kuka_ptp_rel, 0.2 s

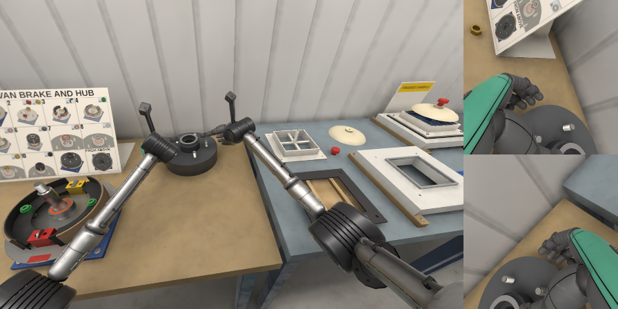R joints 55 9 -35 69 17 -54 109, 738 -27 103, 47 75 -47, 65 -66 -39, 73, tips 15 3 125, 21 91 125, 4 91 125, -13 92 122, -27 93 108. L joints 45 15 -36 89 -11 -80 145, 688 137 113, 83 -32 -46, -15 -92 37, 74, tips 15 -3 124, 21 -91 125, 4 -92 125, -12 -92 122, -28 -94 108. Torso joints 230. Base. Head -8 32. Camera 151 -13 490, 76 -12 -64, -14 -99 2

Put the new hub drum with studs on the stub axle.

R: PTP_REL {A1 -0.22, A2 -0.29, A3 -0.07, A4 -1.15, A5 -0.20, A6 1.17, A7 -0.16}
R: GRIP(73.6)
L: PTP_REL {A1 -0.51, A2 0.01, A3 -0.11, A4 -0.43, A5 -0.34, A6 0.77, A7 0.40}
